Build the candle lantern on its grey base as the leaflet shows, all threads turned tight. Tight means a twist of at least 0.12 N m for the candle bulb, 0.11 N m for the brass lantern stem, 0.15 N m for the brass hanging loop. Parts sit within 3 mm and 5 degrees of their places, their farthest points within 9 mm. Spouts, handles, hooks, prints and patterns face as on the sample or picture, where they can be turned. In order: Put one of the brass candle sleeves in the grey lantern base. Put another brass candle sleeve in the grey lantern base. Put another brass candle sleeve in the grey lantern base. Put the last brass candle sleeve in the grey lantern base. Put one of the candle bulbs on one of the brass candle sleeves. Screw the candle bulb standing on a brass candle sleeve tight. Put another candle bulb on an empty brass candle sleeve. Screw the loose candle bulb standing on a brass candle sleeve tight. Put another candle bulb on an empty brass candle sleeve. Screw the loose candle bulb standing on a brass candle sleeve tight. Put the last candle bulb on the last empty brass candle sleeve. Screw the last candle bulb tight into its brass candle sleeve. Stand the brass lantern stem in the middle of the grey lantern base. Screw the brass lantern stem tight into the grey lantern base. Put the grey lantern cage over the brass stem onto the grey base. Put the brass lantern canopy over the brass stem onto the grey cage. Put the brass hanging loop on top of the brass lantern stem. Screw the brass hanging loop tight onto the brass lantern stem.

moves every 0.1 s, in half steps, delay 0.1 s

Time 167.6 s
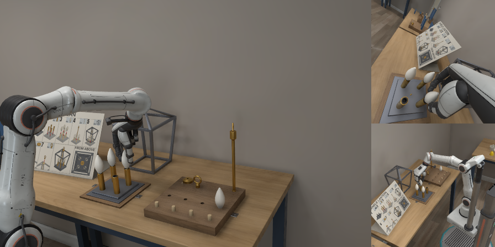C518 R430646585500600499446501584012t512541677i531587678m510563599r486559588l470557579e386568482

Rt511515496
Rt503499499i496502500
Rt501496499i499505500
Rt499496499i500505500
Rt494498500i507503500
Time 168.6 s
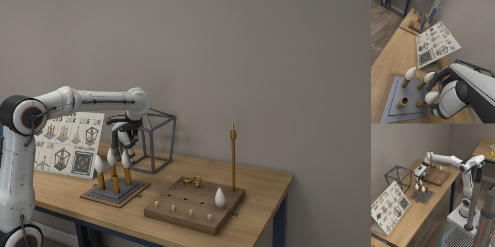C518 R430646585500600499446501584009t500544676i543586678m510563599r486559588l470557579e386568482

Rt510513499i492487497
Rt512509500
Rt512508499i495492497
Rt513507499i495493497
Rt513508498i493493496
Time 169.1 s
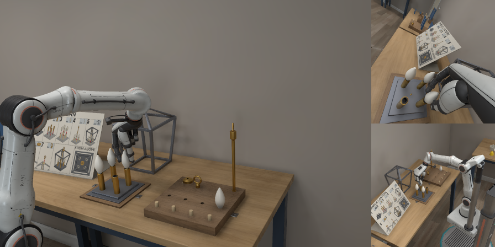C518 R430646585501600499446501584004t504547677i539581678m510563599r486559588l470557579e386568482

Rt515508497i492493496
Rt515509497i491492496
Rt515511497i491491496
Rt514513496i493489496
Rt512514496i495488496
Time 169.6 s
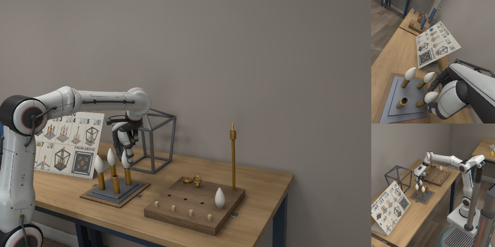C518 R430646585500600499446501584014t515540677i527588678m510563599r486559588l470557579e386568482

Rt505500499i496501500
Rt503497500i498504500
Rt501496500i500505500
Rt497497500i504504500
Rt488500500i511500500
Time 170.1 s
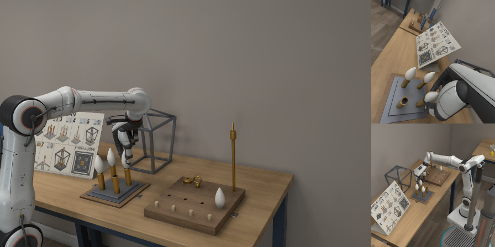C518 R430646585500600499446501584019t522537677i522592678m510563599r486559588l470557579e386568482

Rt482506500i517495500
Rt481510500i517491500
Rt490510500i510490500
Rt501511499i501489498
Rt509513499i494487497
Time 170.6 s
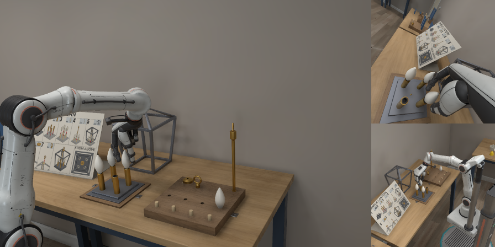C518 R430646585500600499446501584009t500544677i543586678m510563599r486559588l470557579e386568482

Rt510513498i492487496
Rt511508500i494492498
Rt512507499i494493497
Rt514507499i494493497
Rt514508498i492493496
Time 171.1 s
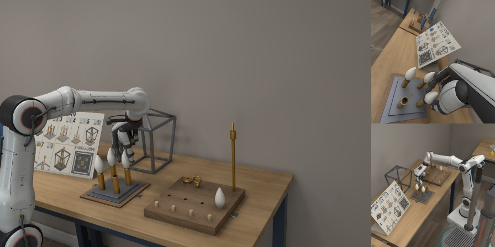C518 R430646585500600499446501584005t504546677i538582678m510563599r486559588l470557579e386568482

Rt515509497i492492496
Rt515511497i492491496
Rt514512496i492490496
Rt513514496i494489496
hold
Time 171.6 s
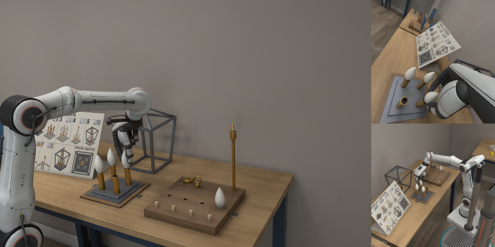C518 R430646585500600499446501584014t516541677i527588678m510563599r486559588l470557579e386568482

Rt503498499i498503500
R498498496t501495499i499505500
Rt499495500i501505500
Rt492498500i508502500
Rt484504500i515497500
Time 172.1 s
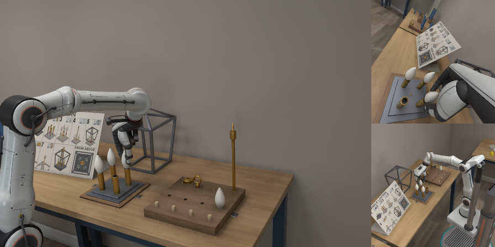C518 R430646585500600499446501584021t521536676i523594678m510563599r486559588l470557579e386568482

Rt481509500i518492500
Rt486510500i513490500
Rt496511500i504490499
Rt506513499i496488497
Rt510514498i492487496
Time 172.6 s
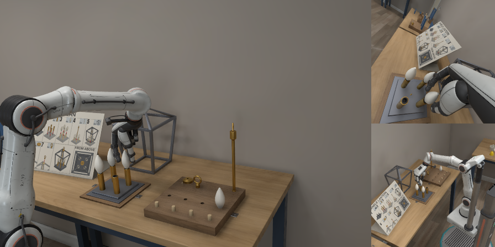C518 R430646585500600499446501584006t500546677i543584678m510563599r486559588l470557579e386568482

Rt512509500i494491498
Rt512507500i495492498
Rt513507499i494493497
Rt514508498i493493496
Rt515509497i492493496
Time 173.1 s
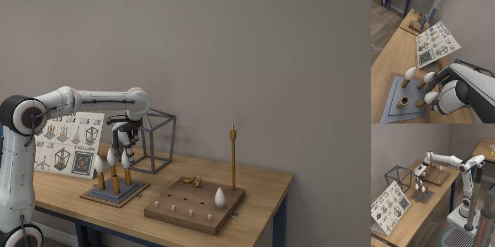C518 R430646585500600499446501584006t506545677i537582678m510563599r486559588l470557579e386568482

Rt515510497i491492496
Rt515511496i492491496
Rt514513496i493489496
Rt511514496
Rt504499500i496502500
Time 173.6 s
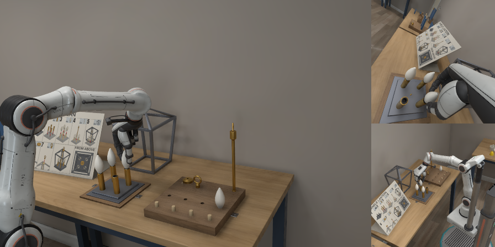C518 R430646585500600499446501584014t518540677i525588678m510563599r486559588l470557579e386568482

Rt501496499i498505500
Rt500496499i499505500
Rt496497500i505503500
R500500498t487501500i512499500
Rt481507500i518494500
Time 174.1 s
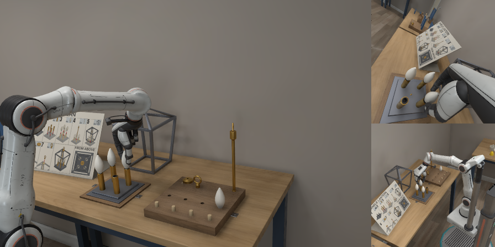C518 R430646585500600499446501584021t519536676i525594678m510563599r486559588l470557579e386568482

Rt482510500i516491500
Rt492511500i508490499
Rt503512499i499489498
Rt510514499i493487497
Rt512509500
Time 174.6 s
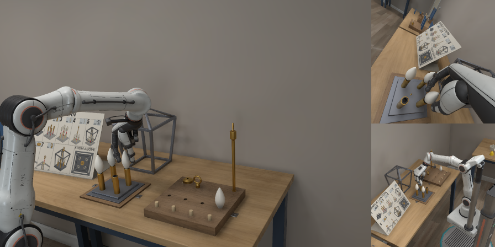C518 R430646585501600499446501584002t502548676i541581677m510563599r486559588l470557579e386568482

Ri494492498
Rt512507499
Rt513508498i493492496
Rt514508497i492492496
Rt515509497i491492496
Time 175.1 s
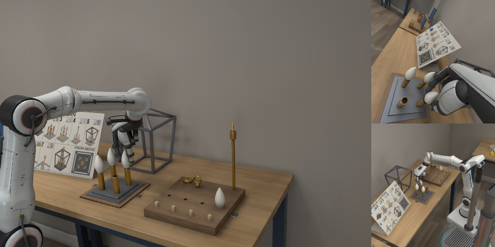C518 R430646585500600499446501584006t505545677i537583678m510563599r486559588l470557579e386568482

Rt515511497i491491496
Rt514513496i493490496
Rt512514496i495489496
Rt506500500i496501500
Rt503497500i498503500
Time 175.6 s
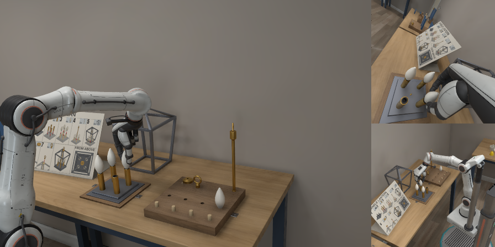C518 R430646585500600499446501584014t519540677i524589678m510563599r486559588l470557579e386568482

Rt501495500i499505500
Rt498496499i502504499
Rt490499500i509501500
Rt483505500i516496500
Rt481510500i518491500
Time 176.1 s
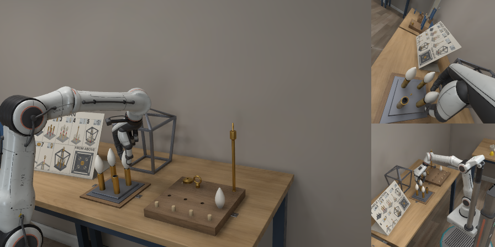C518 R430646585500600499446501584022t518535676i525594678m510563599r486559588l470557579e386568482

Rt488511500i512490500
Rt498511499i502490499
Rt508513499i495488497
Rt511513498i493487496
Rt512508500i495491498
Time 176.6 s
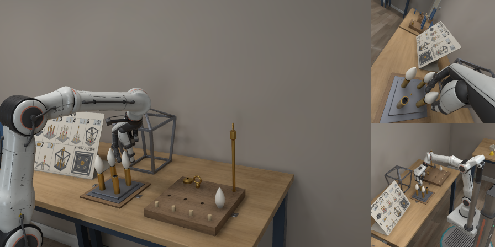C518 R430646585501600499446501584002t502548676i541581677m510563599r486559588l470557579e386568482

Rt512507499i494492497
Rt513507499i493493497
Rt514508498i492493496
Rt515509497i492492496
Rt515510497i492491496
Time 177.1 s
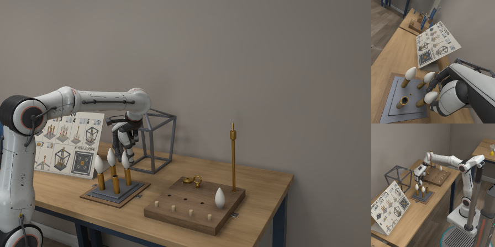C518 R430646585500600499446501584007t507545677i536584678m510563599r486559588l470557579e386568482

Rt515511496i492490496
Rt514513496i494489496
Ri496488496
Rt504499500i497502500
Rt501496500i498505500
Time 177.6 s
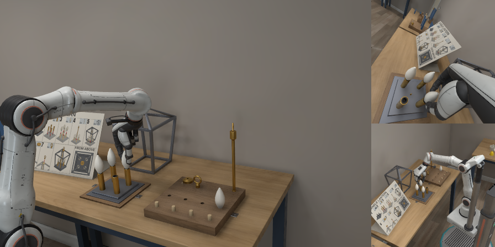C518 R430646585500600499446501584015t520540677i523589678m510563599r486559588l470557579e386568482

Rt500496500i501505500
Rt494498500i507503500
Rt486502500i514498500
Rt481507500i518493500
Rt484510500i515491500
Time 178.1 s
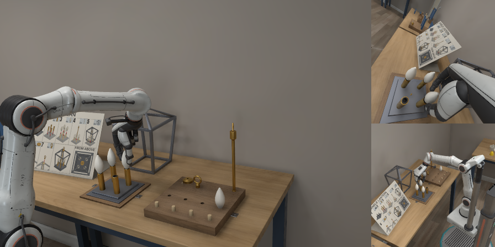C518 R430646585500600499446501584020t515537677i529594678m510563599r486559588l470557579e386568482

Rt494511499i506490499
Rt504512499i497488498
Rt510513499i492486497
Rt512509500i494491498
Ri494492497
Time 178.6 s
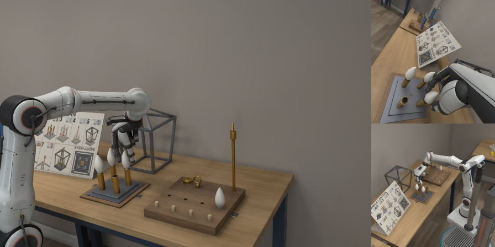C518 R430646585501600499446501584002t502548676i540580677m510563599r486559588l470557579e386568482

Rt512508499i494493497
Rt513508498i493493496
Rt514508497i492493496
Rt515509497i492492496
Rt515511496i492491496
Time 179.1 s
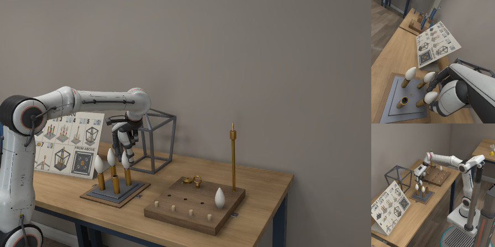C518 R430646585501600499446501584009t508544677i534585678m510563599r486559588l470557579e386568482

Rt514512496i493489496
Rt512514496i495488496
Rt505499500i496502500
Rt502497500i498504500
Rt501495500i499505500
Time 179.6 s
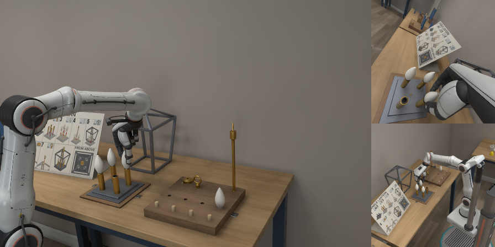C518 R430646585500600499446501584015t521540677i522589678m510563599r486559588l470557579e386568482

Rt497497500i503503500
Rt489500500i511500500
Rt482506500i517495500
Rt481510500i517491500
Rt489510499i510491499
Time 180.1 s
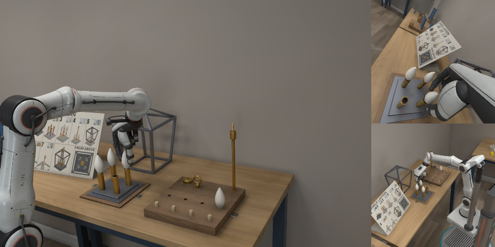C518 R430646585500600499446501584019t511537677i533592678m510563599r486559588l470557579e386568482

Rt501511499i501489498
Rt509513499i494487497
Rt511513499i493487497
Rt511508500i494492498
R498500498t511507499
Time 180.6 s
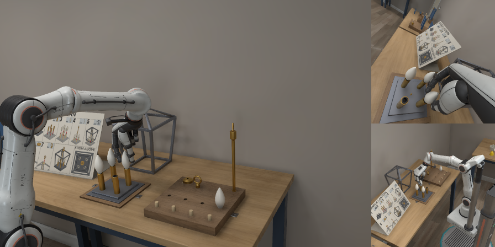C518 R430646585500600499446501584001t502549676i540580677m510563599r486559588l470557579e386568482

Rt512507499i495493497
Rt512508499i495493497
Rt512509498i494493496
Rt513509498i494493496
hold
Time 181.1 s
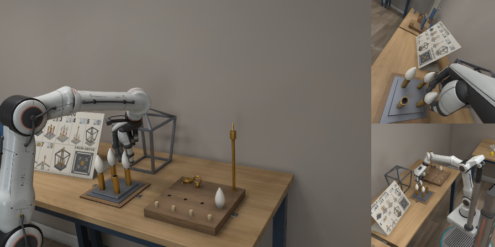C518 R430646585500600499446501584006t506545677i536583678m510563599r486559588l470557579e386568482

Rt512511498i496491497
Ri496491497
Rt501498499i500504500
Rt499496499i502506500
Rt497497499
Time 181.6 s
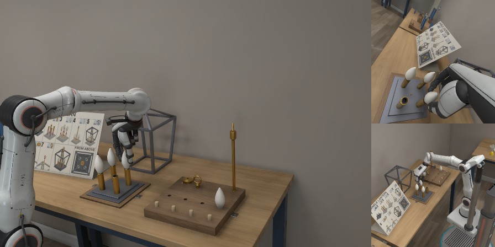C518 R430646585500600499446501584012t511542677i531587678m510563599r486559588l470557579e386568482

Rt495500500i505501500
Rt492503500i507496500
Rt491506500i508494500
Rt494507500i506494500
Rt500508500i500492499
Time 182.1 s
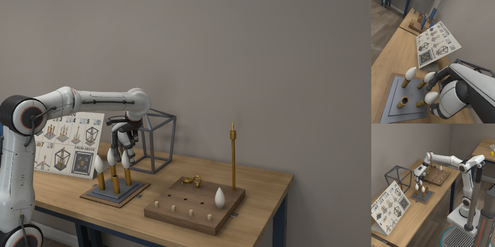C518 R430646585500600499446501584012t502542676i541588678m510563599r486559588l470557579e386568482

Rt507511500i495489498
Rt511513499i492487497
Rt512508500i495492498
hold
hold
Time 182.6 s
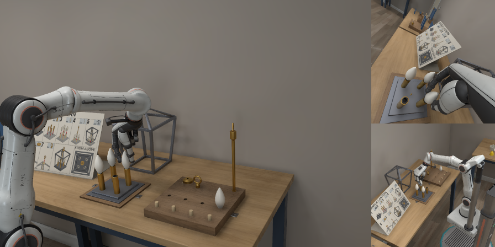C518 R430646585501600499446501584002t502548677i539580678m510563599r486559588l470557579e386568482

Ri496492497
Rt510509499
hold
Ri496492497
Rt510509499
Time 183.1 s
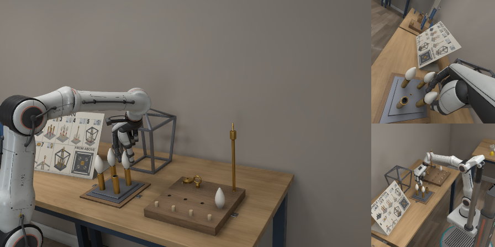C518 R430646585501600499446501584004t504547677i539581678m510563599r486559588l470557579e386568482

hold
Rt507511498
Rt502505499i499497498
Rt497499500i503504500
Rt497497500i503506500
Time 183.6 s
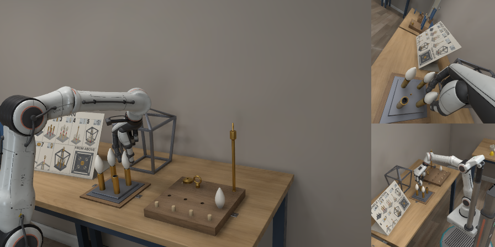C518 R430646585500600499446501584004t504546677i538581678m510563599r486559588l470557579e386568482

Rt502494500i498508501
Rt510492500i490509500
Rt517492500i485507500
Rt516494500i485505500
Rt499501500i501500500m500500501
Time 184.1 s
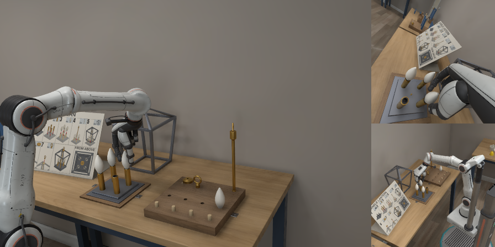C518 R430646585500600499446501584018t512538677i530593678m510563599r486559588l470557579e386568482

Rt503501500i496502500m499499506r500498504l500499503
Rt503501500m499499507r500498505l501498504
Rt506506500i494501500r500499505l501498505
Ri498497500
Rt501506500i500495500
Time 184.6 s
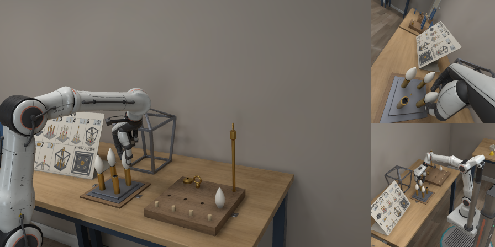C518 R430646585500600499446501584019t521538677i522596678m509561605r486557593l470555583e386568482

Rt501500500i500495500
Ri500495500
Ri499498500
Rt501514497i501491498m500500498r500500498l500501499
Rt502524493i503482494m500499495r500500496l500500497
Rt503532490i504475491r500500496l501500496
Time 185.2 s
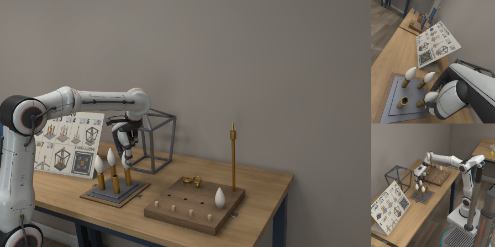C518 R430646585501600499446501584014t521541677i522590678m509562605r486557593l470555584e386568482

Rt503530490i504475491m500500495r500500496l501501496
R500498498500504500500i504475491m500500495r500500496l501501496
R500498498500530500500r500500496l501501496
R500500498500558500500m500500496r500501496l500501497
R498500498500568498500m500500496r499501496l500501497
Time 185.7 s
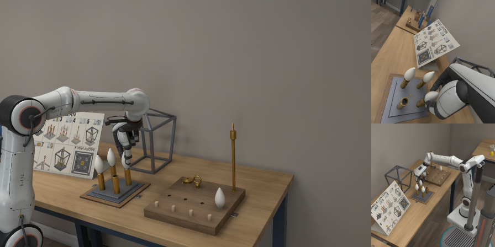C518 R430646585500600499454501589012t521542677i523589678m509561597r486557587l470556578e384567480

R498500498500568498500
R498500496502562498500m500500496r499501496l500501497
R500500496500556498500
R500500496500552498500m500501497l500501498
R498500496500550498500t505528491m500502498r500502498l500501498
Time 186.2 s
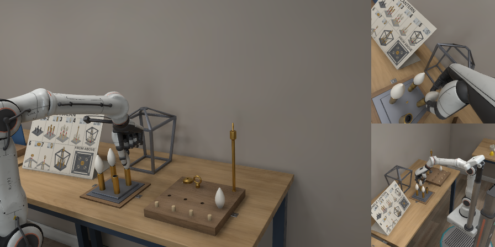C518 R430646585499600499518502598012t520543676i522590678m509561591r486558581l469558573e372565467

R498500496498548498500
R498500496498546498500
R498500496498546498500
R498500496498550498500
R498500496498552500500
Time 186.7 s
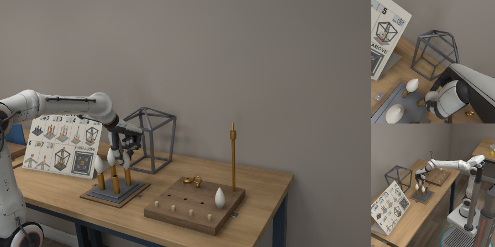C518 R430646585499600500560501580012t520544676i522591678m509563590r486560579l469559572e370565464

R498502496498556500500
R498502496496560500500
R498500496496564500500
R498500496496568500500
R498500496496556500500
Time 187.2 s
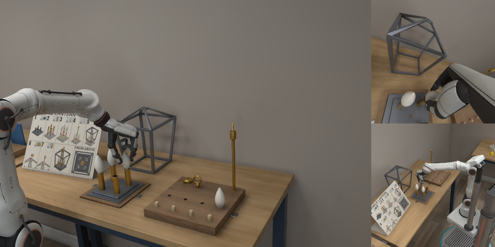C518 R430646585499600501591501542012t521544676i522592678m509563590r486560579l469559572e372565468

R498500496496542500500
R498500496496534500500
R498500496496534502500
R498500494498534502500
R498500494498534502500
